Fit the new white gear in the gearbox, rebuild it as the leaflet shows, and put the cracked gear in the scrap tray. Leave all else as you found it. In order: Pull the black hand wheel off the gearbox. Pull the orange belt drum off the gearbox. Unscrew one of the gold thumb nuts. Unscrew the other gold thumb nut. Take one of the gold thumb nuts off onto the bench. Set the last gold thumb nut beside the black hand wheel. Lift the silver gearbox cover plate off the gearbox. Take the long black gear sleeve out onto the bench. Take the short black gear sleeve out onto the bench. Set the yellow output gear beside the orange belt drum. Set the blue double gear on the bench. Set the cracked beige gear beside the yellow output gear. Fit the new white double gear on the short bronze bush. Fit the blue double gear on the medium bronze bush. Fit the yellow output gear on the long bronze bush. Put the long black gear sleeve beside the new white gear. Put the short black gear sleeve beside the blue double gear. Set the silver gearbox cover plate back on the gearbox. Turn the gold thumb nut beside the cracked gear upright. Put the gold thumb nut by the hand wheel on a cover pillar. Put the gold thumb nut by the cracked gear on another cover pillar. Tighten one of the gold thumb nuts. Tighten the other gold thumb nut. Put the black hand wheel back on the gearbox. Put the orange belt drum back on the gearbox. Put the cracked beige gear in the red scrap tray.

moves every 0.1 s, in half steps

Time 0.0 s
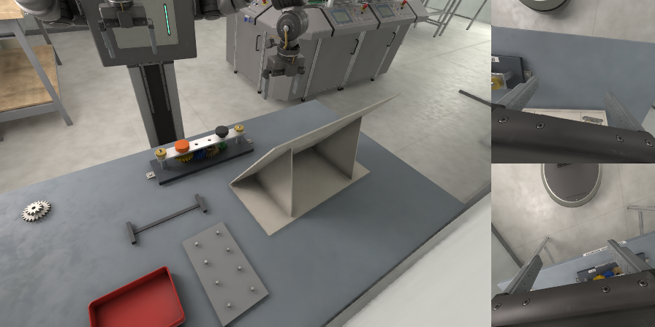C545 R418579439500600500592500540110e372508398 L535604437500600500592500540110e551527495

hold
B505500504
B518500515
B534501528
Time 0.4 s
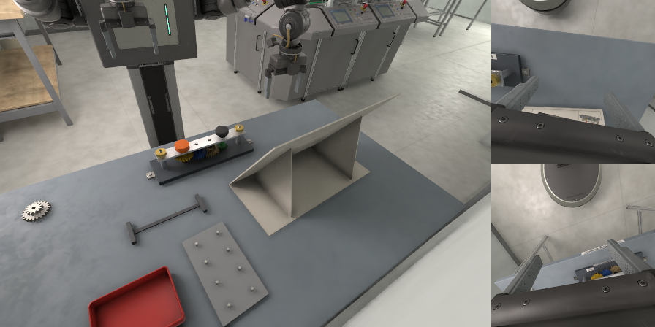C545 R421578436501600499591500542110e375508395 L538603438500600499590500543110e552527495

L507506494 B545502537
B548502539
B544501535
B532501524
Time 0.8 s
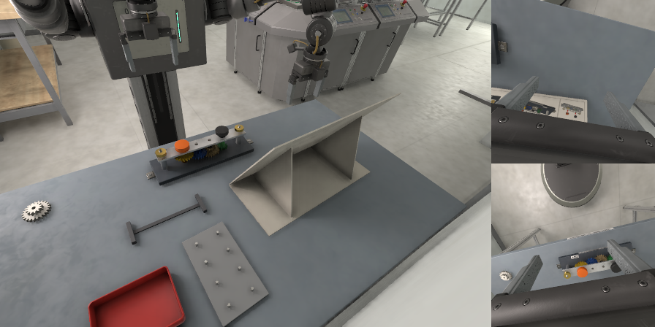C545 R440579420500600500586500551110e397508376 L555605434499600500586500552110e562527494

B515500512
hold
L493494504
hold
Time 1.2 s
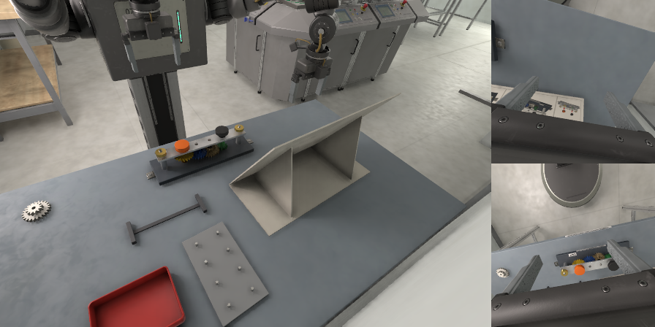C545 R440578420500600500585500552110e401508372 L556604435500600500585500553110e564527494

hold
hold
hold
hold
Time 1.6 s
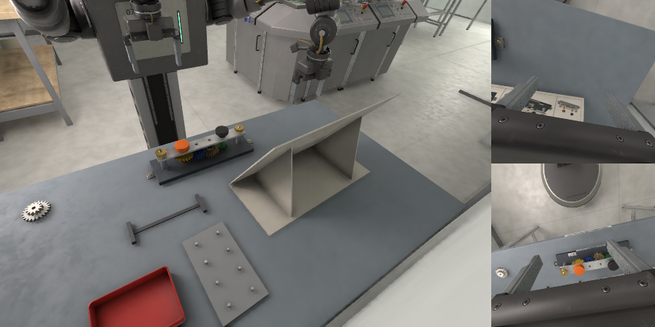C545 R441579419500600500585500552110e401508372 L556604435500600500585500553110e564527494

R499502496500516500500e489486505 L489498497500506500500
R503508489500538500494e476468511 L483500491500512500496e491488490
R509512481500568500500e463450524 L475500485500518500500e487476483
R511516474500592500490e461444530 L466498483500524500491e482468480
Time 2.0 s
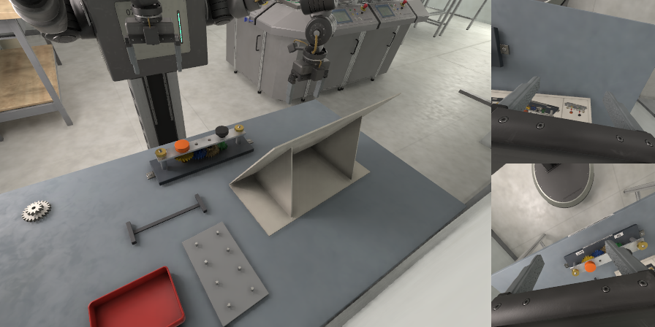C545 R442581417499600500598501521100e397502375 L553604433500600500590500545101e563525492

R510518470499606498500e474468516 L456498480500530500500e477462473
R511520467499612498496e490500495 L449498476500536500496e476466468
R512520465499614498500e499518484 L445500469500538500500e478478463
R512520465500614500496e503522482 L442500467500540500495e480486460
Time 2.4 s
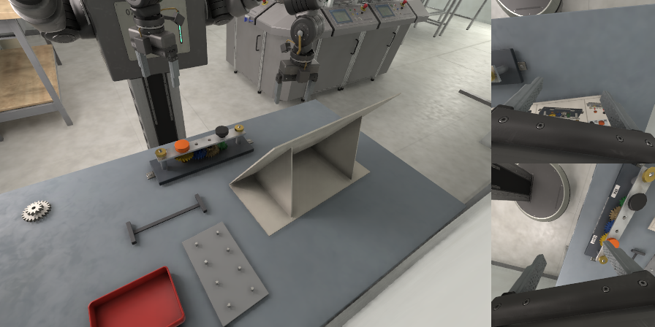C545 R444585410500600500583500445092e394500376 L542604428500600500598500520092e558519486

R512522465500614500500e503522482 L441500470501540502500e479488458
R511520467499614498495e500514487 L441498472501542502495
R512520469499614498500e500512492 L441498470498542501500
R512520469500614500496e503516489 L441498470498542501496
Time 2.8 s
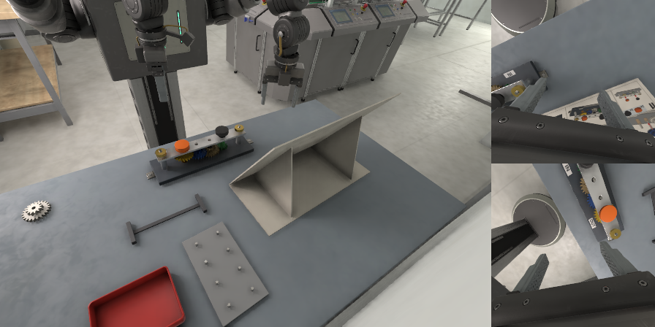C545 R447589403500600500517500401083e395503373 L530604421500600500600500491083e553516477

R511522467500614500500e503516491 L441500470500540500500
R512522465500614500496e501502498 L441500470500540500495
R513520467500616500500e501504498 L440500468500542500500
R513518467498616501495 L441498470500542500495
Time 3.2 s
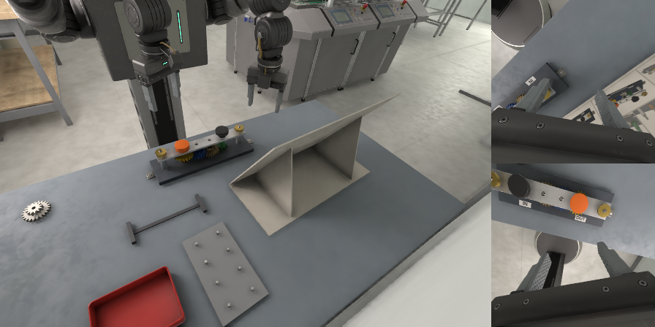C545 R449593396500600501440500420074e395505372 L518604415500600500592500462073e547514467

R511520467498614501500 L441500470500542500500
R513522467499614498496 L441500470500540500496
R511522467499614498500e504514493 L441500470501540502500
R511522467500614500496e504502501 L441498470501540502495
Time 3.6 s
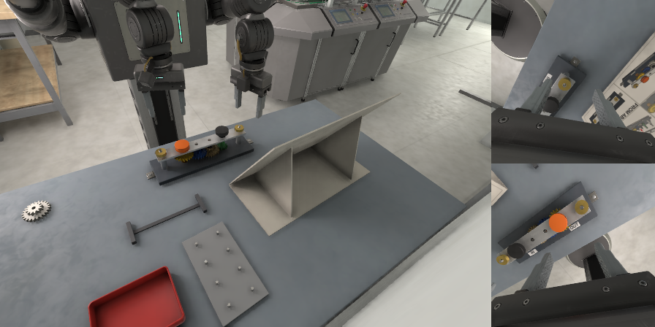C545 R452598390500600500402500479070e396510368 L507604409500600500580500440069e539513458

R513518467498614501500e506508498 L444498473498540501500
R512520469500614500496e507524488 L448500474498538501500
R512520469500610500500e506528486 L455500476500532500500
R512518469500602500500e505520490 L463500480500526500496
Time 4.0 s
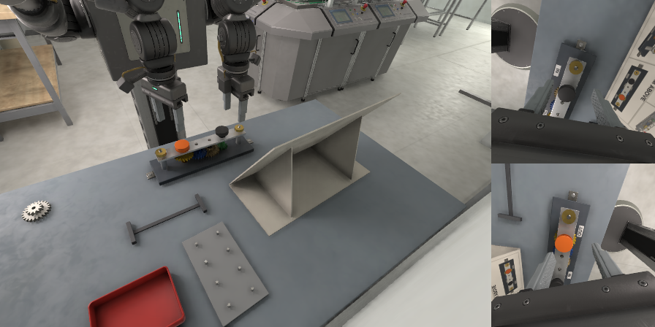C545 R454602383500600500423500563062e397514367 L495604403500600500559500420060e531512451

R510516476500582500500e505512496 L470500484500520500500
R506508486498556501500 L476498490498516501500
R503504495498528501500 L486498496500510500500
R502500499500510500503 L496500499500504500500
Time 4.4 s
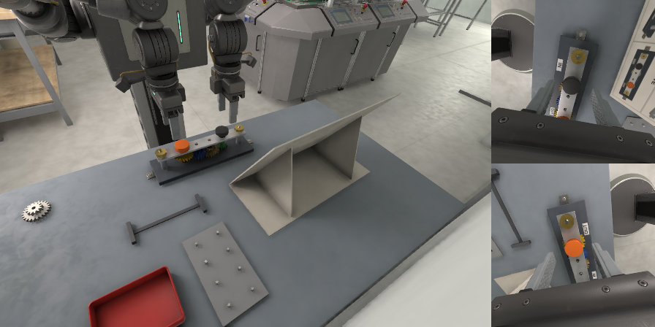C545 R455604380500600500449500586062e399516366 L491604402500600500551500414060e527512448

hold
hold
R500500500499498498495
hold
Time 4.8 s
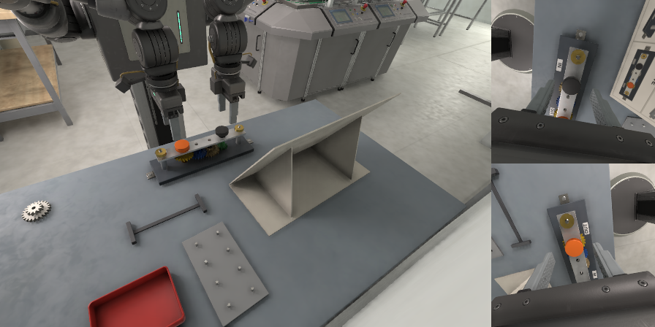C545 R456604380500600500449500586060e398516366 L492604402500600500551500414060e527512448

hold
hold
R506516505501500502500 L492512494500500500503
R512534507501500502496 L486526489500498500496
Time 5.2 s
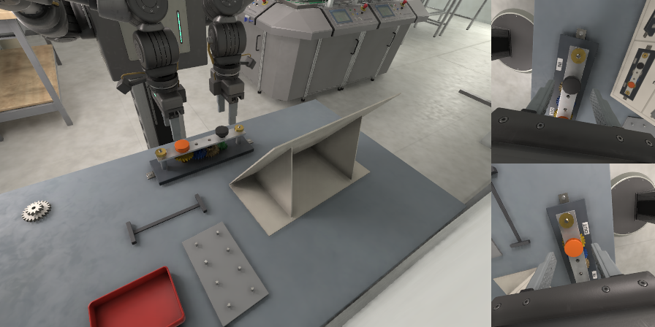C545 R456606381500600500449500586056e399516366 L490606401500600500551500414060e527513447

R519558509 L481548487
R521570506 L484560488
R514564506500498500500 L488558493e495534476
R507544502 L497540497e498522486
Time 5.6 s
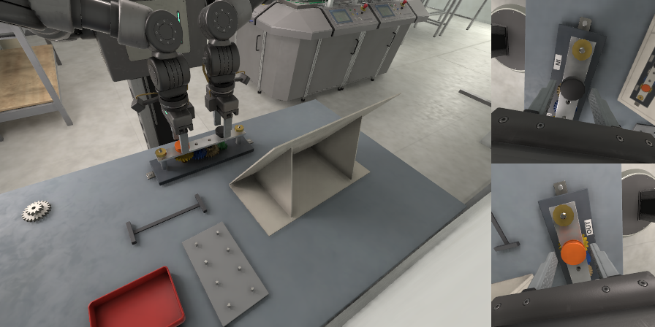C545 R459618382499600500448499586056e405525365 L488616399500600501552501415056e525520441

R501522502 L498520501e503510495
L499506502
hold
R500498500500500500474 L500500500500500500473
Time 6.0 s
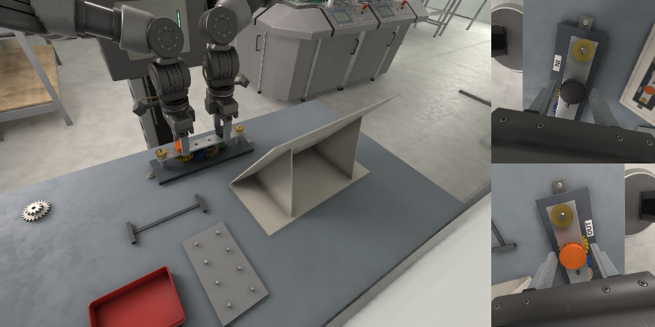C545 R459620382500600500448500585056e406527364 L488618399500600500552500415056e525521440

hold
R500500500
hold
hold
hold
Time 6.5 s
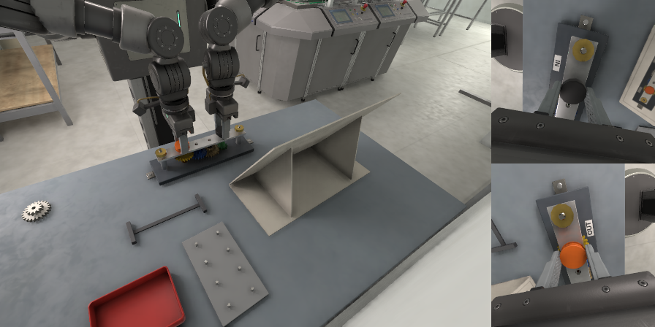C545 R460620382500600500448500585041e406527364 L488618399500600500552500415040e525521440

R500490500 L500482500
R500478500 L502466499500502500500
R497470497 L507460502500516500500
R494472493 L514468506500536500500
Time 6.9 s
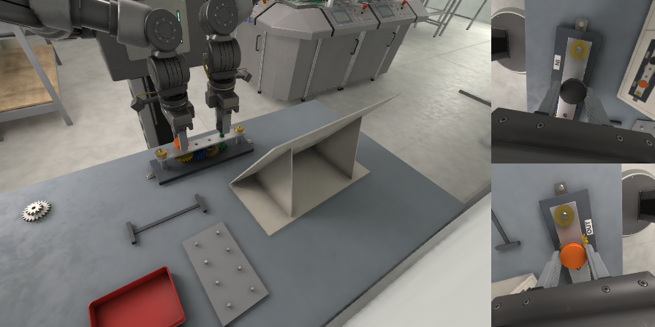C545 R459616381500600500448500585041e405525365 L489612399500600500545500411040e525518442

R491476484 L527482507500568500500
R488482474 L540492507500594500500e511476524
R480490462 L544498508500608500500e512476526
R476494453 L547498509500614500500e512476526
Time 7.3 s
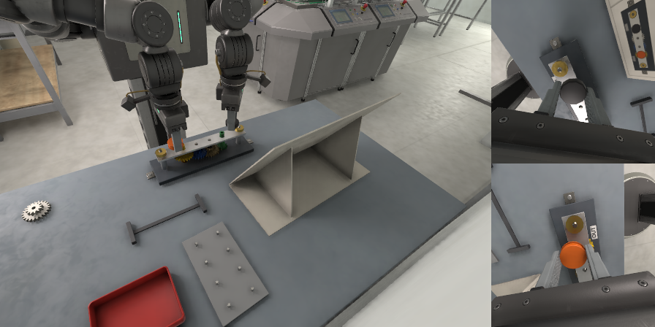C545 R456613375499600500448499585041e401523364 L497611401500600500481500402040e527513447

R472498448 L545498512500616500500e514480525
R469502445 L547498509498618501500e511480524
R471512446498500501500 L547500509498618501500e523496522
R474520449 L548502508500620500500e529506521
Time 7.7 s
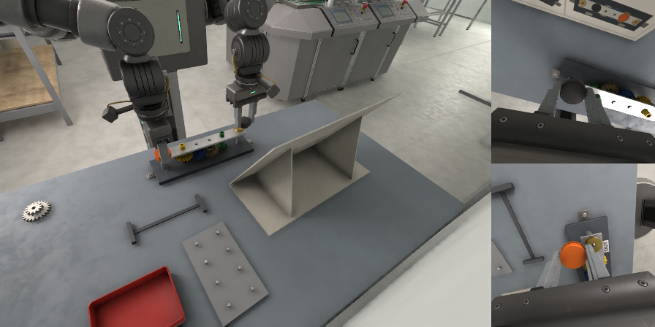C545 R450614364499600500448500585041e394523361 L506611403500600500414500448040e530510452

R476530455 L549512510500620500500e534520517
R479538458 L549522510499618498500e536526514
R478548461 L547538509499616498500e538538509
R480552460 L545552510500616500500e539550505
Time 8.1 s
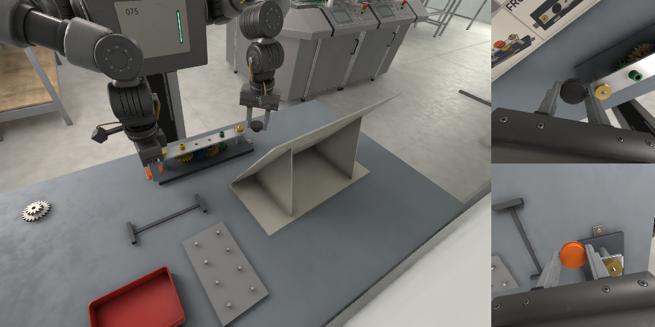C545 R446623356499600500448500585041e390528358 L516616405500600500404500529040e538515455

R482556468 L545560510500614500500e542558506
R489552476 L542560508500604500500e535552506
R492546486 L531560507500580500500e527554500
R493538492 L518558505500552500500e522552498
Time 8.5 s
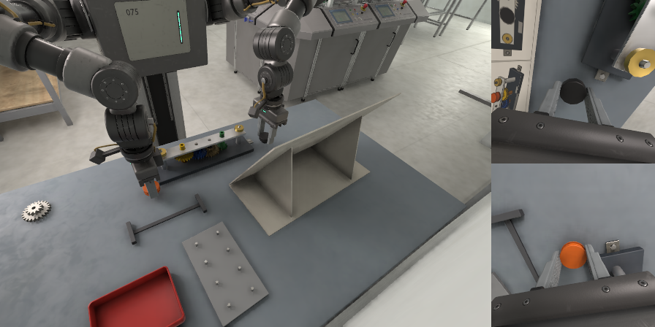C545 R443633351499600500448500585041e389536355 L523629406499600500442499581040e545527455

R496530495 L507548502499526498500
R498522499499500498516 L502534501500510500516
R500512500 L500518500
hold
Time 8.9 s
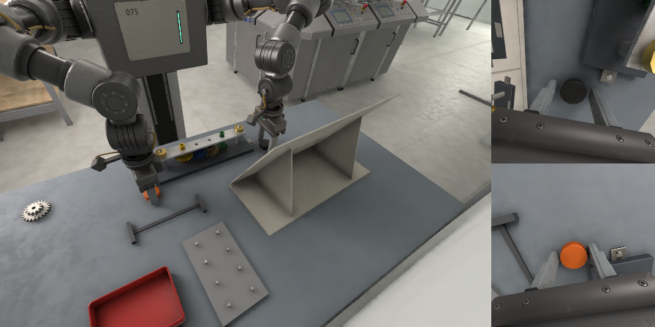C545 R443637350500600500448500585057e389539354 L524635406499600501448499586056e546533454

hold
hold
hold
R500484500 L500484500
R500466500e495472506 L500464500
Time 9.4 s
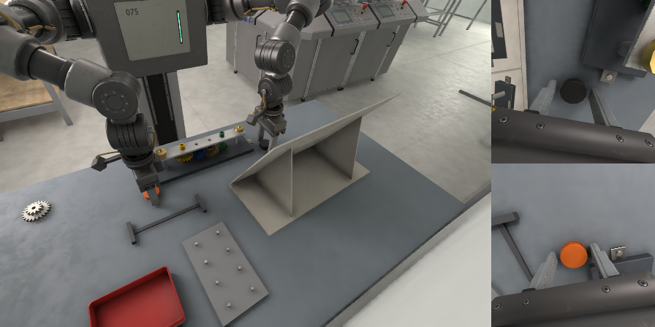C545 R443637351500600500448500585057e389539354 L524635406499600500448499586056e546533454

R499438502e495456510 L498436501
R498420507501504502496e491446513 L497418503499502498503
R500418515500520500500e489450514 L488416502499516498500
R504430528500540500491e493460512 L477432501500536500492
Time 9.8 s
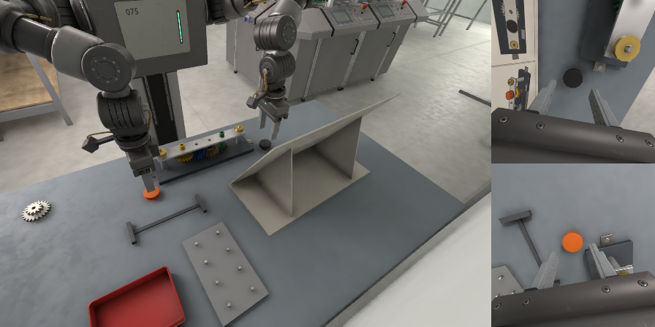C545 R443622352500600500453500588053e387529357 L523619406500600500451501587059e545522458

R507452544500562500500e498476509 L459458502500564500500
R508466554501578502497e506490505 L446476501500588500485
R509480558502584501500e511482509 L436488502500602500500
R509486558502584499500e514476512 L434492501500606500500
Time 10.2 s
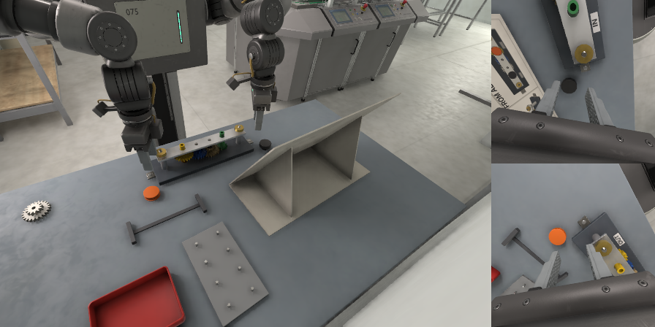C545 R445614362500600500501500600045e387525358 L513613407500600499506501600044e539515456

R507490558500584500500e516486510 L436496502500602500500
R506496555500580500500e514502504 L447498503502588499500
R506514540500558500500 L463514503502562499500
R505532524500534500503 L477532501501536502503
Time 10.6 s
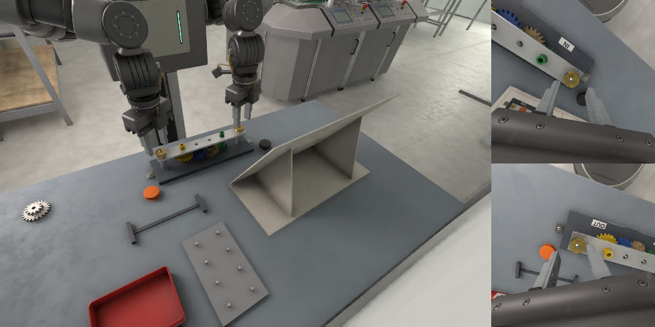C545 R446614372500600499551501586045e390524360 L502613407501600500563500578044e532512452

R503538510502516499500 L491540498501516502500
R501534502502504499470 L499534498500504500474
R500520500500500500500 L500520500
hold
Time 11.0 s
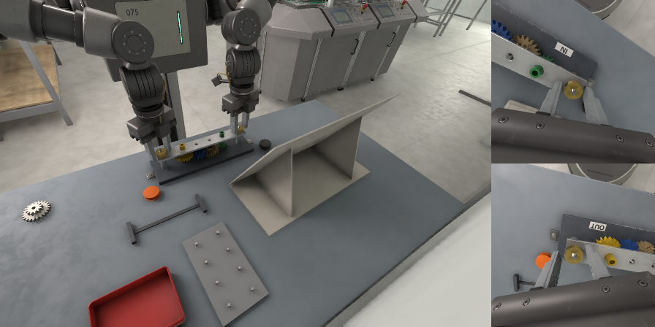C545 R446621374499600500557500582035e392529358 L501620407500600500568500573029e532516449

L499500502
hold
hold
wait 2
R498498499500478500500 L498500501501480502500
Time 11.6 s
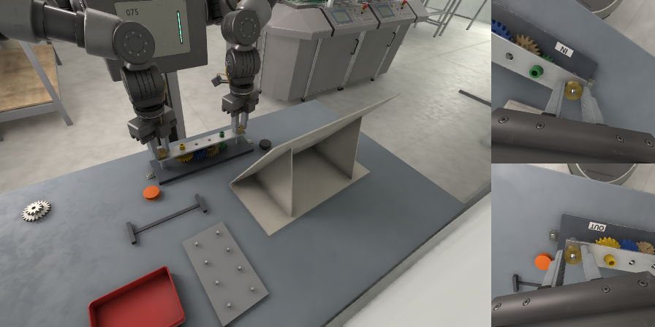C545 R447621374500600500557500582027e392529358 L501620407500600500568500574028e532516449

R498498499500452500500 L498500501501454502500
R498498499500418500500e502486506 L498500501500418500500
R498498499500392500500 L498500501500390500500
R498498499500376500500 L498500501500376500500e511512501
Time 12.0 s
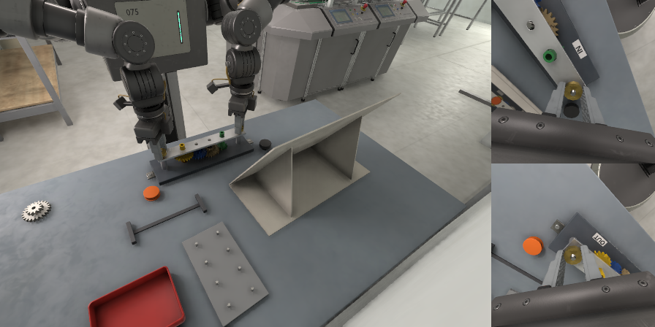C545 R447621374500600500498500600027e392527359 L501620407500600500511500599027e534519449

R498498499500372500500 L498500501500374500500
R498498499500372500500e505480509 L498500501500374500500
R498498501500370500500 L498500501500372500500
R498498501500370500500 L499500498500372500500
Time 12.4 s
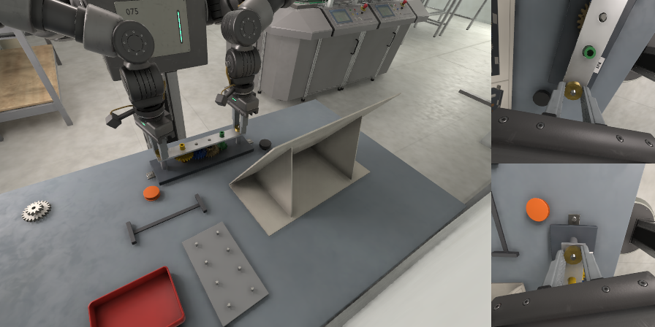C545 R447621374500600500420500560027e393523360 L501620407500600500429500571027e536522449

R498498501500372500500e505480511 L499500498500372500500
R498498501501374502500 L499500498500374500500
R498498501501374502500 L499500498498374501500e509514502
R498498501501372502500 L499500498498374501500
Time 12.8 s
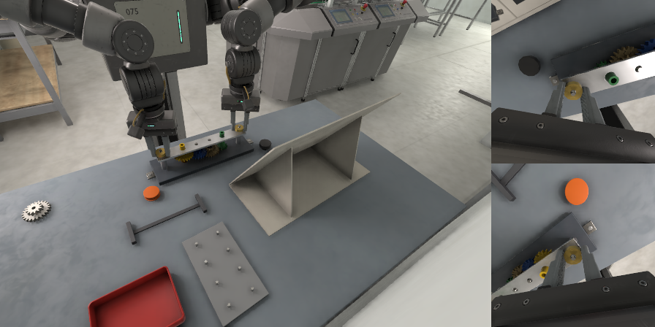C545 R447621374500600500403500475027e394520362 L501620407500600500401500489027e539526449

R498498501501372502500e506480513 L499500498500372500500
R496498501501374502500 L499500498500374500500
R496498501501372502500e508478514 L499500498500372500500e506512500
R496498499501372502500 L501500498500372500500e498492501
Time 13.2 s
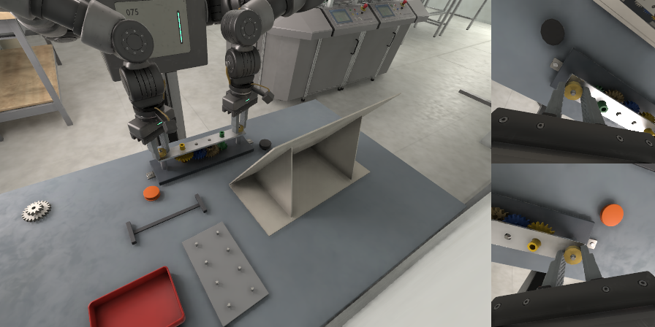C545 R447620374500600500459500409027e395517364 L501620407500600500447500415027e540529449

R496498499501372502500e503496503 L502500499500372500500
R496498499501372502500 L502500499500372500500
R496498499501372502500 L502500499500372500500e501498502
R496498499501374502500e499500498 L502500499500374500500e494490500
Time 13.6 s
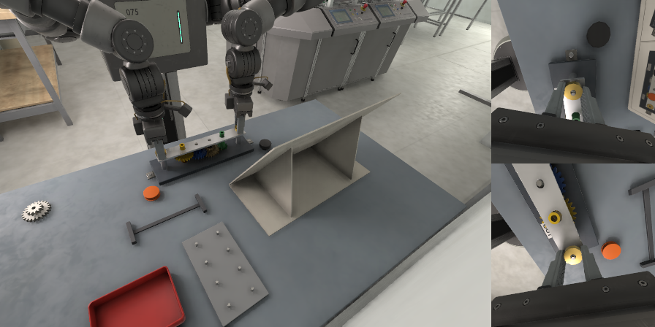C545 R447620374500600500536500407027e396515365 L501620407499600500523500403027e540529449

R496498499500374500500 L502500499500374500500
R496498499500374500500 L502500499500374500500e504510501
R498498499501372502500 L500500500500372500500e496494499
R498498499498372501500 L501500502500372500500
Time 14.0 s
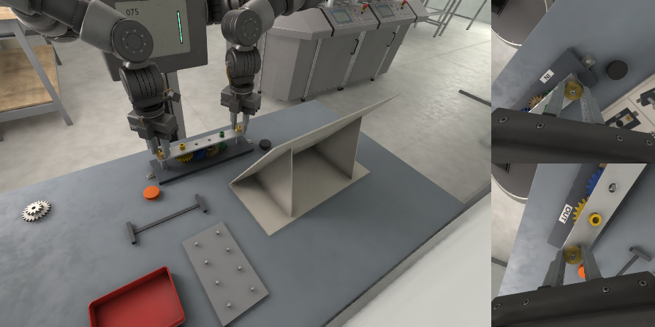C545 R447620374500600500598500481027e396515366 L501620407500600499595500468027e540528449

R498498499498384501515 L501500502502386499514e500500500
R498500499498444501510 L501500502502444499510
R498500499500514500500 L500500500500514500500
R498500501500576500500 L500498500500574500500
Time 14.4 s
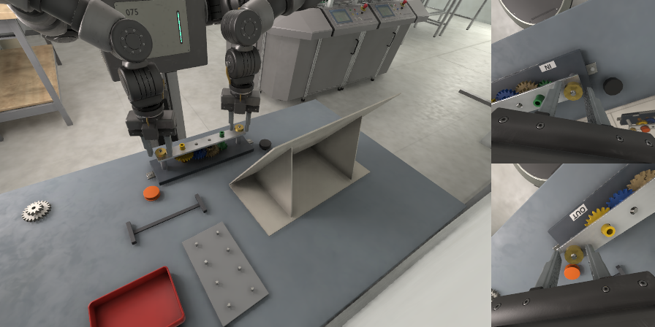C545 R446620374500600500599500511042e396513367 L501620407500600500600500497038e540528449

R500500500501608502500 L500498500500608500500
R502500499500624500500 L500500500500624500500e492480500
R500500500500626500500 L500500500500626500500
R498500501498626501500 L500500500500628500500
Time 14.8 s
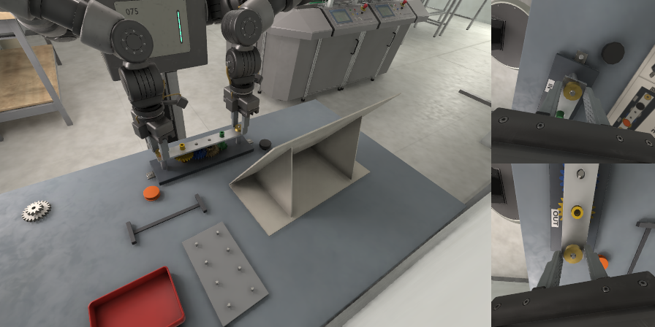C545 R446620374500600500568500427037e395517364 L501620407500600500557500418037e538525449

R500500500498626501500e496514493 L498500501500626500500e490482501
R500500500500626500500 L500500500500626500500
R501498502500626500500 L500498500500626500500
R500498500500626500500e496514493 L500498500500626500500e490480501
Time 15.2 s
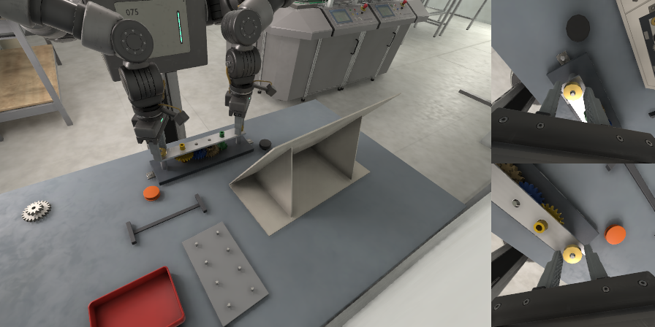C545 R446620374500600500486500401037e394520362 L501620407500600500472500404037e536522449

R500500500498626501500 L500500500498626501500
R500500500498628501500 L501500502498626501500
R501500502500628500500e495516491 L501500502500628500500e485480500
R501500502500628500500 L500500500499628498500
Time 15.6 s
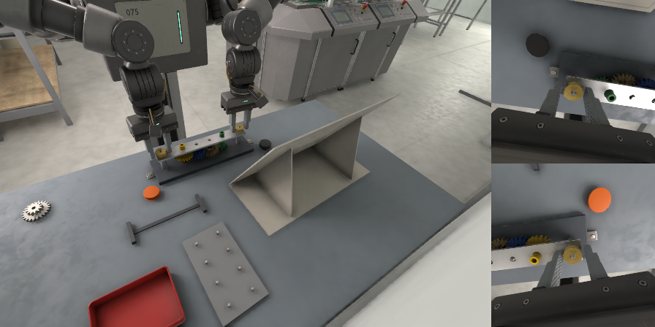C545 R446620374500600500413500450037e393524360 L501620407500600500407500463037e534518449

R498500501500626500500 L499498498499626498500
R500500500498626501500e498514492 L498498501500626500500e485482500
R500500500498626501500 L500500500500626500500e494490502
R502500499500626500500 L502500501500626500500e502500501
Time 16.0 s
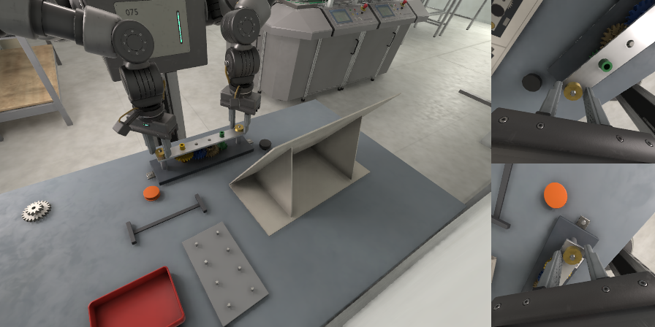C545 R446620374500600500404500526037e392527359 L501620407500600500408501539037e531515449

R500500500500626500500 L500500500500626500500
R500500500500626500500e498512494 L500500500500626500500e502500499
R498500501500626500500e503494503 L498500501500626500500
R500500500500626500500e501490504 L498500501500626500500
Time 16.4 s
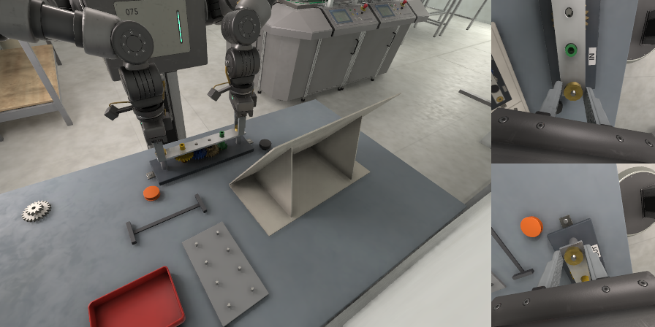C545 R446620374500600500470500596037e392528358 L501620407500600500484500599037e531515449

R501498502500626500500 L500498500500626500500e500502500
R498500501500628500500 L501498502500628500500e509510502
R500500500500616500483 L500500500500616500483
R502500499500556500500 L500500500500556500500
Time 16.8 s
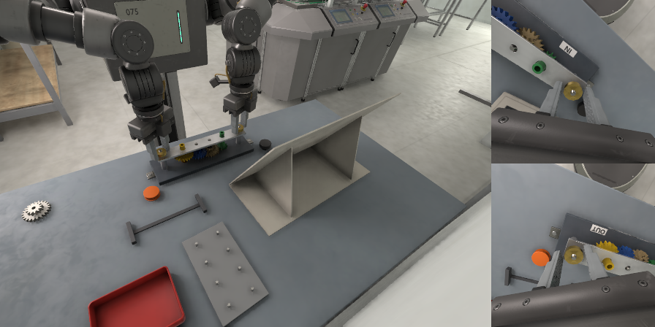C545 R446620374500600500550500586037e392530358 L501620407500600499562501579031e532515449

R500500500500484500500 L500500500500484500500
R498500501500424500500e504488505 L500500500500424500500
R498500499500390500500 L500500500500392500500
R498500499500376500500 L500500500500376500500
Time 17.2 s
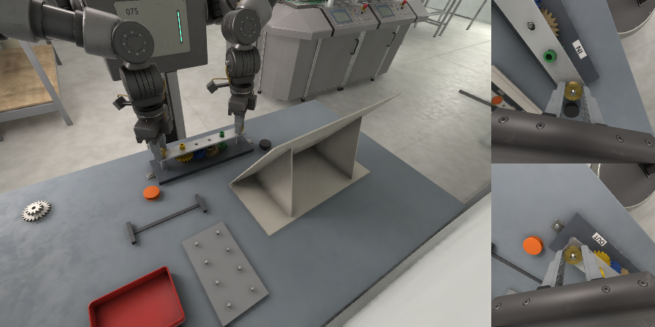C545 R446620374500600500508500600028e392528358 L501620407500600499522501598027e533517449

R498500499500372500500e505482509 L500500500500374500490
R498500501500372500500 L500500500500374500500
R500500500500374500490 L500500500501374502500e508514500
R500500500500372500500 L500500500501372502500
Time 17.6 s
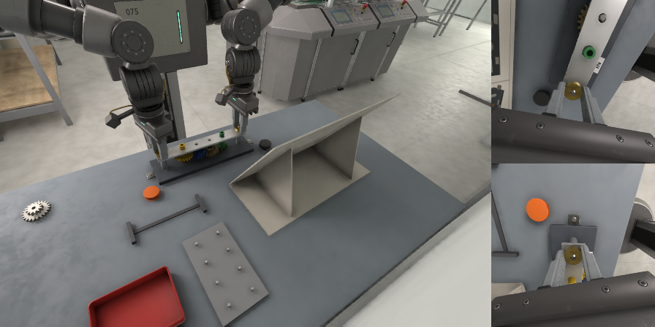C545 R446620374500600500420500560027e392525359 L501620407500600500429500571027e535520449

R498500501500374500500 L500500500500372500500
R498500501500374500500e503480510 L500500500500372500500
R499500502500372500500 L500500500500374500500
R498500501500372500500 L500500500500374500500e508514500
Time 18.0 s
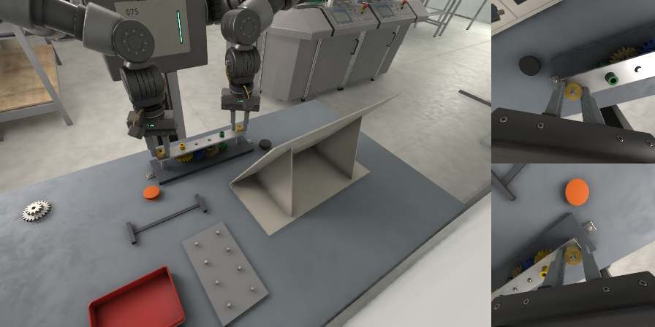C545 R447620373500600500403500474027e394522361 L501620407500600500401500489027e538524449

R496500501500374500500 L500500500500374500500
R496500501500374500500e503482510 L500500500500374500500
R496500501500372500500 L500500500500372500500
R496500501500374500500 L500500500500374500500
